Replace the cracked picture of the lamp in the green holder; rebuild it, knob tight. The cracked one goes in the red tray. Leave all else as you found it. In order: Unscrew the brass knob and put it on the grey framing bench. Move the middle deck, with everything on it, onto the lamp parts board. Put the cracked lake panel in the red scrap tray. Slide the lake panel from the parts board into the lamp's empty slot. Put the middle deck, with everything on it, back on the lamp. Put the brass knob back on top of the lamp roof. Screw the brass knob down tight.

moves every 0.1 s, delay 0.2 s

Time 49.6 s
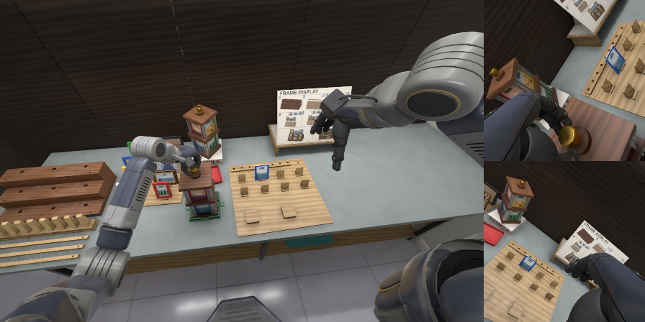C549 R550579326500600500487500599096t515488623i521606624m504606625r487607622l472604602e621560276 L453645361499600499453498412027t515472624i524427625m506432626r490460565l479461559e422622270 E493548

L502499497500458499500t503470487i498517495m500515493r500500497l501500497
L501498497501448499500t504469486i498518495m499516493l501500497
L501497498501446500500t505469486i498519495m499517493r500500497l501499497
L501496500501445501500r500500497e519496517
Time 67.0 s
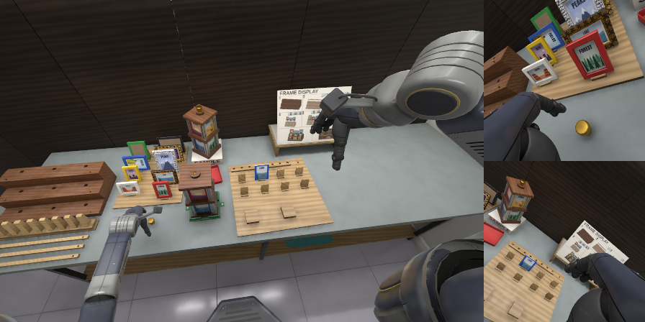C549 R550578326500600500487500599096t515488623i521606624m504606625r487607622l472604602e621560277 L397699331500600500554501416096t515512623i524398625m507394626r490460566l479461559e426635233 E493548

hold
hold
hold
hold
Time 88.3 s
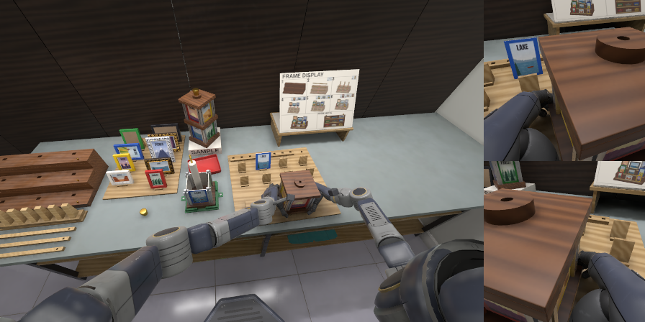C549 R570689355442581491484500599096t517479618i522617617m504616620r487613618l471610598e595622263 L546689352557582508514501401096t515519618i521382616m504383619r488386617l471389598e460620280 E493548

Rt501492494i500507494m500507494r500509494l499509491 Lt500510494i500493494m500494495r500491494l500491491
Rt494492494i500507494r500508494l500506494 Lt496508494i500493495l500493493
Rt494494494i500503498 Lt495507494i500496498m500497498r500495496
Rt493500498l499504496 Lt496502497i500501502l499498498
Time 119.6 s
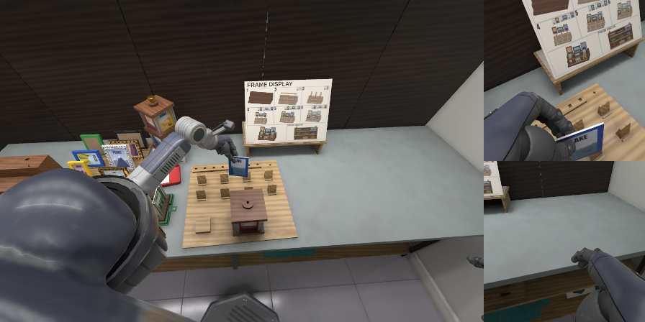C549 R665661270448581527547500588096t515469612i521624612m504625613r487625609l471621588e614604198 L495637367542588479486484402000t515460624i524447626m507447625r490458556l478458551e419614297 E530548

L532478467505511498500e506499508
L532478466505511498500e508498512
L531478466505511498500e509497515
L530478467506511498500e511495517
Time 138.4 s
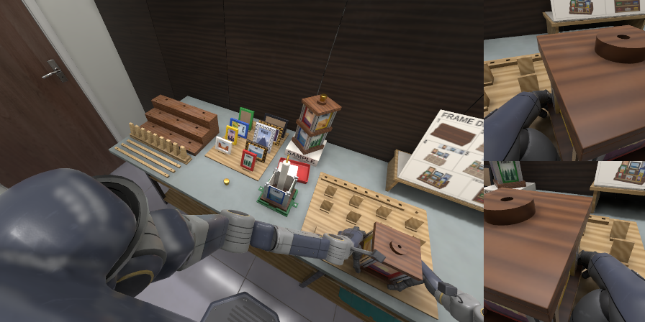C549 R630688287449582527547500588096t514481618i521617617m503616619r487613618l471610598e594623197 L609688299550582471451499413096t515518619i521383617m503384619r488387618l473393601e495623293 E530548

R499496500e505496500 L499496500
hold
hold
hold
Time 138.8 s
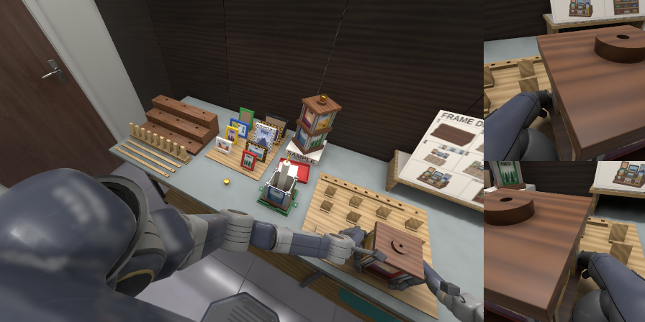C549 R631686287449582527547500588096t515481618i521616617m503616619r487613618l471610598e595623196 L610686299550582471451499413096t515519619i521383617m503384619r488387618l473393601e495623294 E530548

hold
R498497499 L498498499t500473506i500521507
R497497499t501526506m502486503
L498497499
L498497499
hold
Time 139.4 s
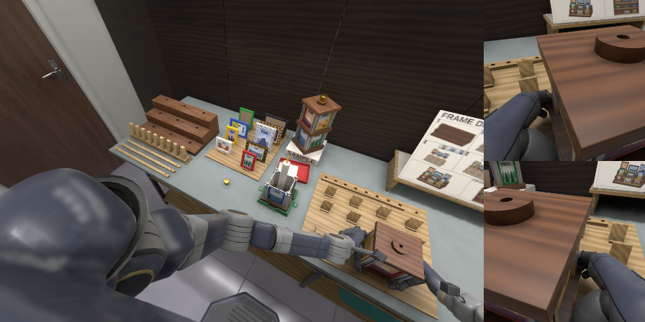C549 R631686287449582527547500588096t515481618i521616617m503616619r487613618l471610598e595623195 L610686299550582471451499413096t515519619i521383617m503384619r488387618l473393600e495623294 E530548

hold
Lt499474506i499522507m502514503
R498491499 L499492499
R498479499499499500500 L498480499e498497508
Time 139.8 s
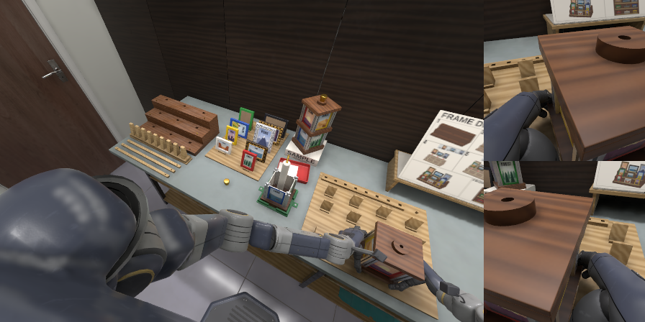C549 R630686287449582527547500588096t515481618i521615617m503616619r487613618l471610598e595623195 L610686299550582471451499413096t515519619i521383617m503384619r488387618l473393600e495623294 E530548

R498471500 L498471499e496497511
R498469500 L498468500
R497465500t501524506i498481506m502485503 L497464500
R496458501e509489490 L496458501t500475506i500523507
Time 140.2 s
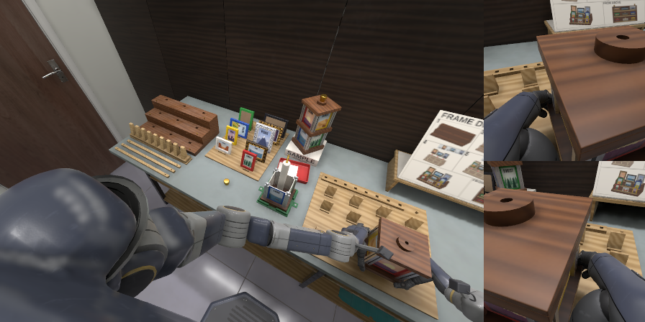C549 R630677287449582526547501588096t515481618i521615617m503616619r487613618l471610598e596621193 L609678299550582472451499413096t515519619i520383617m503384620r488387618l473393600e493622296 E530548

R495453502500500500500e512486490 L496453503
R495452503e513485492 L495452503500502500500
R495452503e514485494 L494452503
R494452503e515484496 L494452503
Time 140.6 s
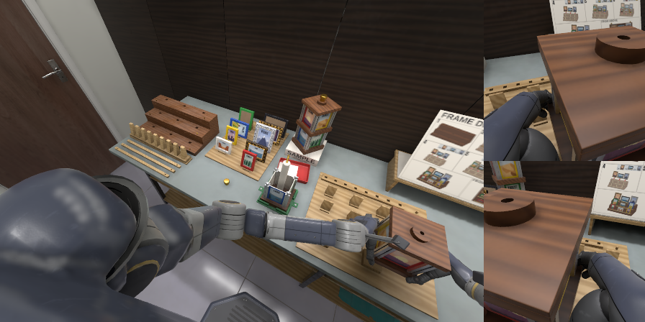C549 R629659288450582527548500588096t515481618i520615617m503616619r487613618l471610598e598617188 L608659300550582471451499413096t515519619i521383617m504384620r488387618l472393600e491621300 E530548

R494453504e515483497 L494453504
R492456505e515483500 L492455505
R489459507e515484502 L490459507t499476506i499523507
R487462510500500500500t499524506m503485503e514485504 L487463510
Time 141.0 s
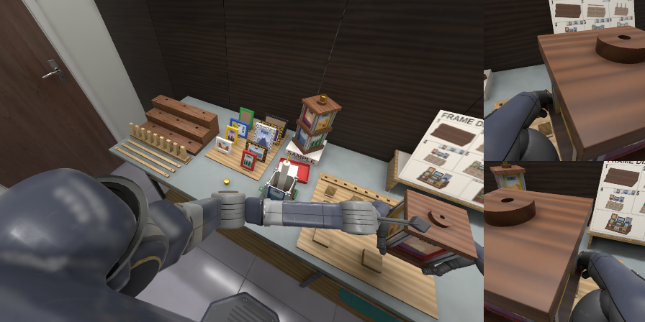C549 R627639290450582527548500588096t515480618i520615618m503616619r487613618l471610598e604611185 L606639302550582471451499413096t515519619i521383617m504384620r488387618l472392600e491617306 E530548

R484467512e514486507 L484467513
R482471514e513488509 L482471515
R480475516e513489512 L479476516
R477479519e512490514 L477479519
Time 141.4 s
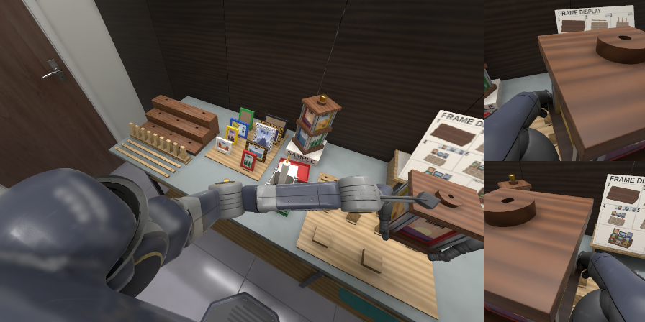C549 R622624295450582527548501588096t515480618i520615618m503615620r487613618l471610598e610604186 L601624306550582471450499413096t515520618i521383617m504384620r488387618l472392600e490614311 E530548

R474483521e512491517 L474483522
R471486524e511492520 L471487524e478500509
R469491526e510494524 L469491526e474502507
R467494528e509495528 L466495528e472505504
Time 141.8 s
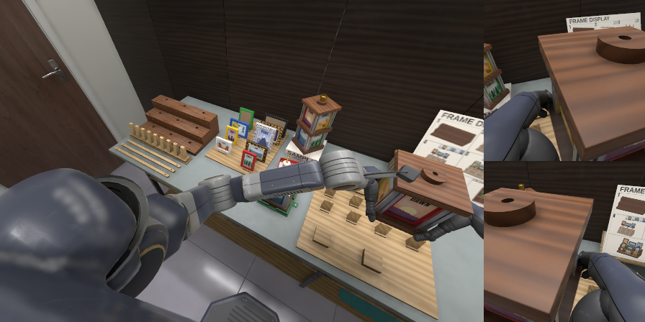C549 R612616304450582527548501588096t515480618i520615618m504615620r487613618l471610598e615600191 L591616315550582471450499413096t515520618i521384617m504384620r488387618l472392600e484613315 E530548

R465497529e508496531 L465498529500501500500e471506502
R464498530e507496534 L464498530e471506501
R464498530e505496536 L464498530e473505499
R464497530e502496538 L464498530e474504498
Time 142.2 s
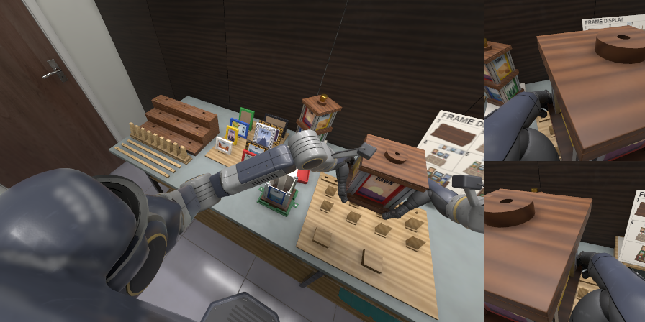C549 R598615316450582527548501588096t515480618i520614618m504615620r487613618l471610598e619598202 L577615328550582471450499413096t515520618i521384617m504384620r488387618l472392600e472615316 E530548

R464497529500500500500e500496539 L464498530e475502498
R465498529e498496540 L465499530e477501499
R465498530e495495541 L465499530t498476506i499524507e479500499
R465498530e492495542 L464498530e481499499
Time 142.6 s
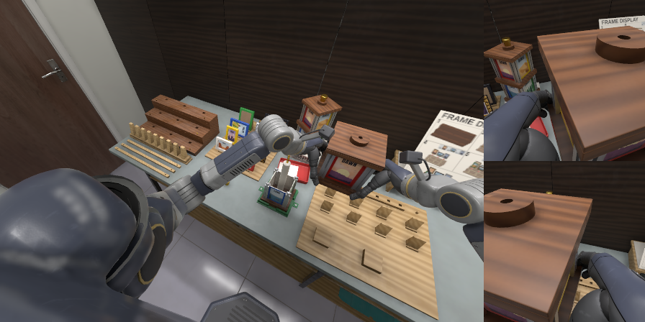C549 R582615330450582527548501588096t515480618i520614618m504615620r487613618l471610598e620596219 L561615342550582470450499413096t515520618i521384617m504384620r488387618l472392600e460617315 E530548

R465498529e489494541 L464498529e482498499
R465498529e487494540 L465498529501501500500e483497500
R467497527e485493538 L467498528e486496501
R470498524e485494533 L470498525e488496502
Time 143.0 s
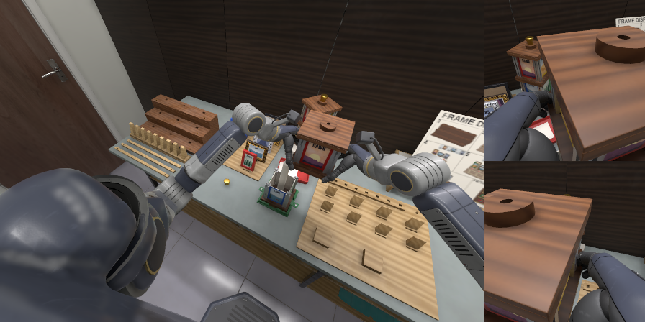C549 R567615344450582527548501588096t515480618i520614618m504615620r487613618l471610598e617594236 L546615355550582470450499413096t515520618i520384617m503384620r488387618l472392599e452617313 E530548

R476499519t499524506i499481506m502484503e486495526 L476499519e491496502
R483501513e489498518 L483502513e494498501
R490506507e492502510 L490507507e497501498
R496513502e494506503 L496513502e499504495
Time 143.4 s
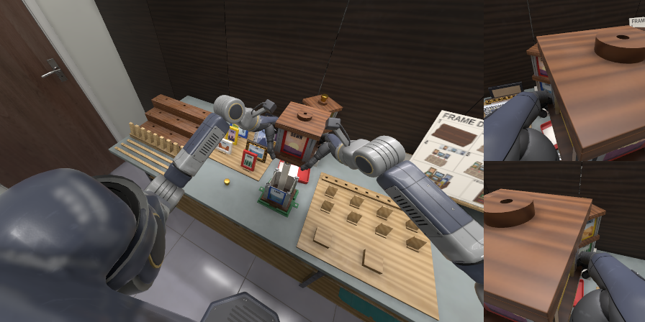C549 R555615354450582527548501588096t515480618i520614618m504615620r487613618l471610598e610591250 L534616366550582470450499413096t515520618i520384617m503384620r488387618l472392599e446616313 E530548

R499518499e496509498 L499517499
R500520498e497510497 L500519498
R500520497e497510496 L500520497
R500520497e496510496 L500520498i500525507m502514502
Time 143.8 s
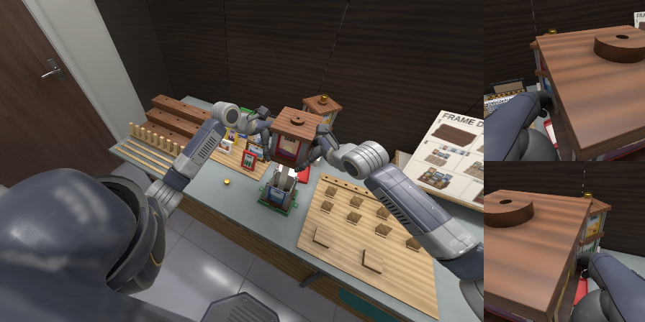C549 R553622356450582527548501588096t515480618i521615618m504615620r487613618l471610598e607594252 L532623368550582470450499413096t515520618i520384617m503384620r488387618l472392599e445618311 E530548

R499515498t499524506i499479506m502485503e497507498 L500515498
R499506498e499502500 L500506498
Re500499501 L500500498
hold
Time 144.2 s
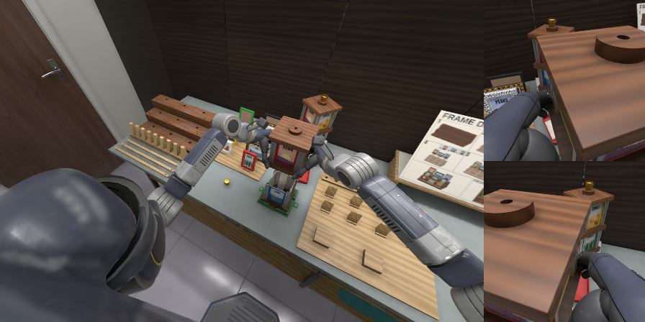C549 R553630356450582527548501587096t515480618i521616618m504615620r487613618l471610598e606598251 L532631368550582471450499413096t515520618i520384617m503385620r488387618l472392599e445621307 E530548

hold
R500498498
hold
R500500498500499501500 L500499498
R501502497501499501500 L501500497501502501500t497476506i500525507
R501503497501499501500 L501502497502502501500
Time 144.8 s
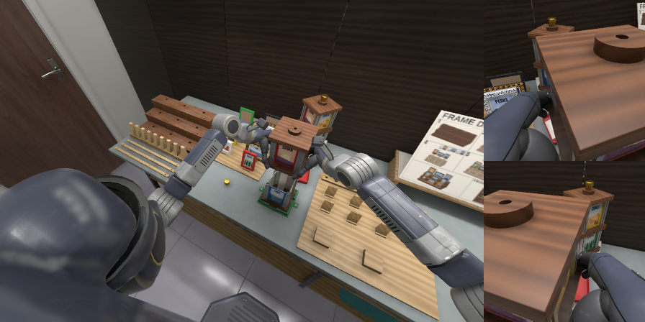C549 R553630356450582527548501587096t515480618i521616618m504615620r487613618l471610598e606599251 L532631368550582471450499413096t515520618i520384617m503385620r488387618l472392599e445622306 E530548

R501503498501499501500i499478506 L501502497
R500505498 L501504498
R500506498 L500505498
R499506498 L500506498
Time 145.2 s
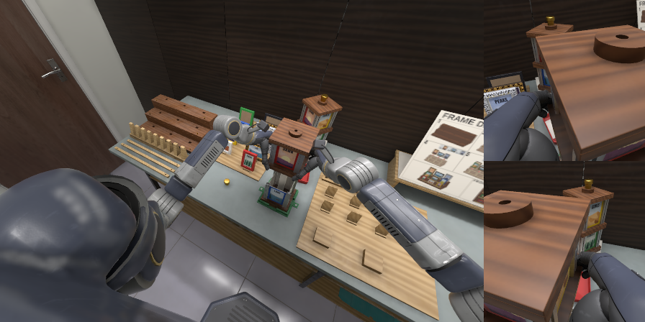C549 R553632356448581529548500587096t515480618i520615618m503615620r487613618l471610598e606601249 L532632368549583471450500414096t515520618i520384617m503385620r488387618l472392599e446622306 E530548

R499505498 L500506498501501500500
R499503498
hold
hold
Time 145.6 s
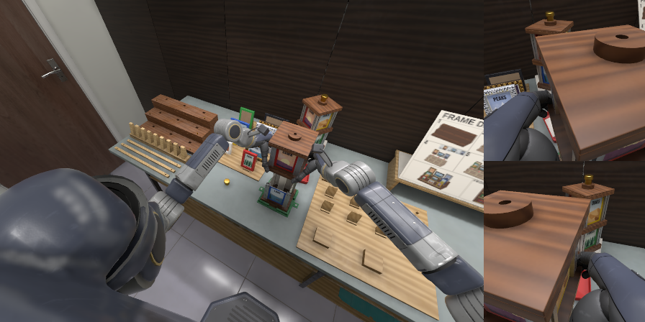C549 R554635356448581529549500587096t515480618i520615618m503615620r487613618l471610598e605602248 L533636367548583472450500414096t515520618i520384617m503385620r488387618l472392599e446623304 E530548

hold
R500506498e500500501 L500507498
R500515498e498503500 L500515498
R500518498e496505499 L500519498
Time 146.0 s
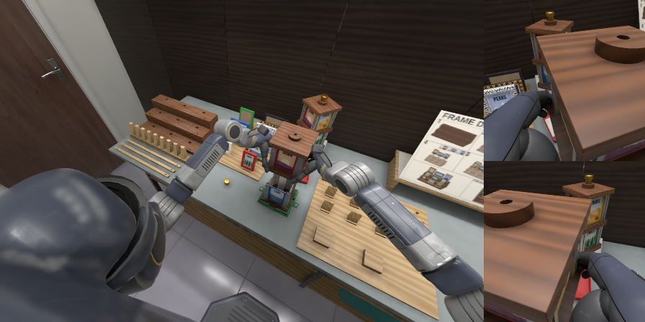C549 R554636356449581529549500587096t515480618i520615618m503615620r487613618l471610598e605603248 L533636368549583472450500414096t515520618i520384617m503385620r488387618l472392599e446623304 E530548

R500517498e496505499 L500518498
R499518498e496505500 L499518497
R499518498e495506500 L500518497
R500517498500499499500e495505500 L500518498t496476506i501526507m503514503
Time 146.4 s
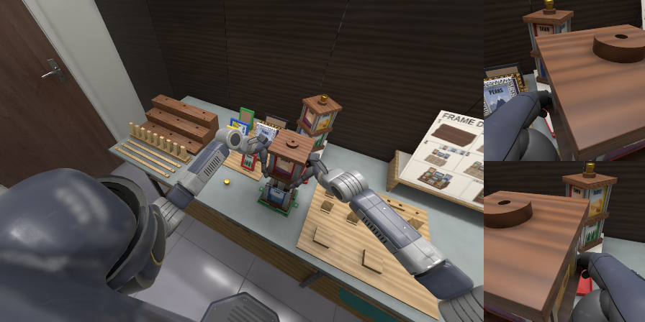C549 R554645356448581528548500587096t515480618i520615618m503615620r487613618l471610598e603605247 L533645368549583472450500414096t515520618i520384617m503385620r488387618l472391599e447625301 E530548

R500517498i499477506m502484503e496504501 L500517498500502499500
R500513498e497502502 L500513498
R500507498e498501502 L500508498
R499504498e499499502 L500504497
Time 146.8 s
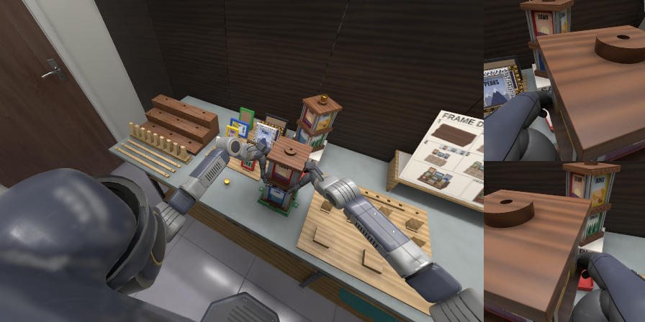C549 R554653356449581528548500588096t515479618i520615618m503615620r487613618l471610598e601609246 L533653368549582471450500414096t515520618i521384617m504385620r488387618l472391599e448627298 E530548

R499504498e499499503 L500503497
R499503498e500498503 L500503498
R500502498e500498503 L500503498
R499501498e500498503
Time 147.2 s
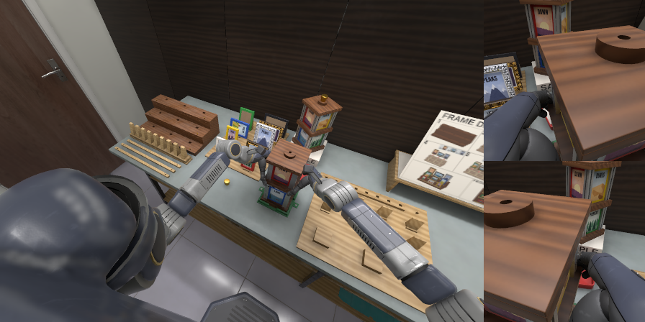C549 R554656356449581529549499587096t515479618i520615618m503615620r487613618l471610598e600610246 L533657368549582471450500414096t515520618i521384617m504385620r488387618l472391599e448628297 E530548

R499499498e501497503
Re501497503
hold
hold
R500502498 L500501498
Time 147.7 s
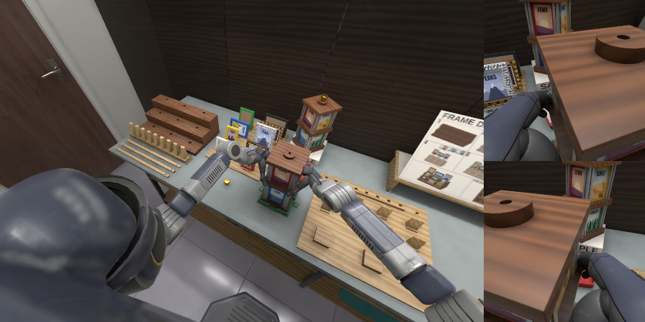C549 R554657356449581529549499587096t515479618i520615618m503615620r487613618l471610598e600610246 L533658368549582471450500414096t515520618i521384617m504385620r488387618l472391599e448628297 E530548

R500505499t497524506i500477507m503485503 L500505498
R499508499 L500507498
R499508498 L500508498
R499508498 L500509497
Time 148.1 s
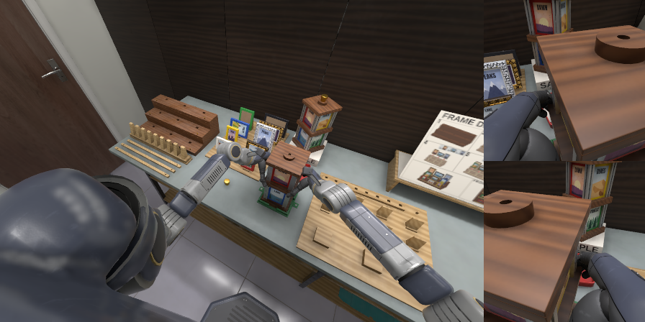C549 R554659356449581529549499587096t515479618i520615618m503615620r487613618l471610598e599611246 L533659368549582471450500414096t515520618i521384617m504385620r488387618l472391599e448628297 E530548

R499507498e499498504 L500507497
R500504498e501497504 L500504497
Re501497503
R499500498499499500500
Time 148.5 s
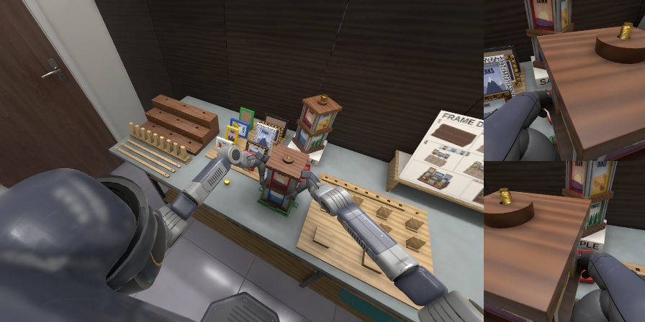C549 R554663356449581529549499587096t515479618i520615618m503615621r487613618l471610598e598612245 L532663368549582471450500413096t515520618i521384617m504385620r488387618l472391599e449629296 E530548

L501500498
hold
hold
R499501498500499500500t500520506i499482505m502488502 L500501497501501500500t499480506i500519506m501511502
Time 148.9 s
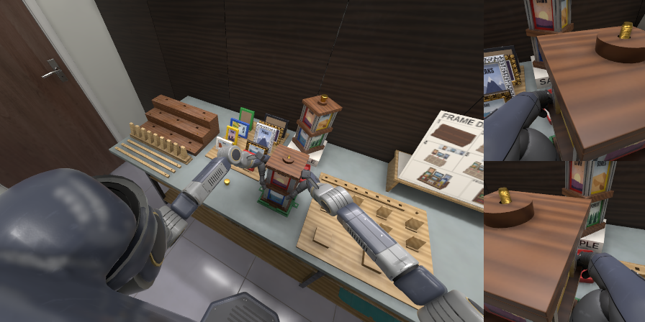C549 R554663356449581529549500587096t515479618i521615618m504615621r487613618l471610598e598612246 L533664368549582471450500414096t515521618i521384617m504385620r488387618l472392599e449629296 E530548

Rt499506502i500494502m501496501 Lt499494502i500506503m500504501l500499500
Rt499499500i500501500m500501500r500501499l500501499 Lt500501500i500499500m500499500r500499499
Rt499498499i500502499m500502499r500503498l500502498 Lt499502499i500498498m500498498r500497498l500498498
Rt500496498i500502498m500503498r500504497l500504497 Lt499504498i500498498m500497498r500496497l500496497
Rt502496497i500503497m500503496r500505497l500505497 Lt500504497i500498497m500497496r500495497l500495496
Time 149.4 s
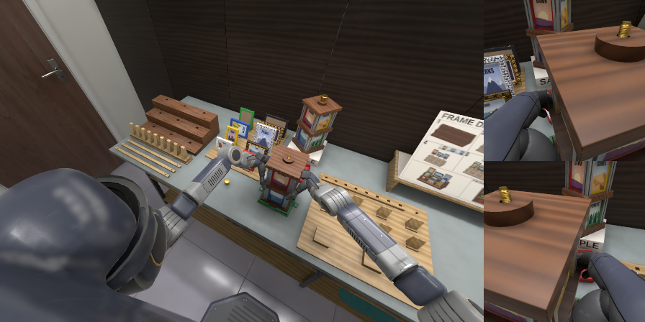C549 R554663356449581529549500587096t515479618i521617617m504616620r487613618l471610598e598613246 L533664368549582471450500414096t516521618i521382617m504383620r488387618l472391599e449629296 E530548

Rt499492494i500507493m500507493r500508494l499508493 L500500499t503509493i500492494m501492493r500491494l499489490
Rt497494495i500508494r500508494l499507493 Lt499508493i500491493m501494495r500491494
Rt497495494i500503498m500505497 Lt495505494i500495496m500496497
Rt498498496r500503498 Li500501502
